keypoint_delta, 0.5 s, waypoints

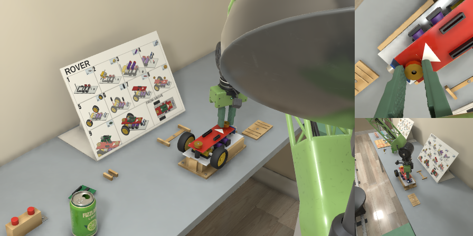R 191 905 1419, 0 100 0, -89 0 -45, 24. Base. Camera 1794, 2 53 85, 100 -4 0

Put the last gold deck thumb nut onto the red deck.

R500501501480499473520499526 B500499500
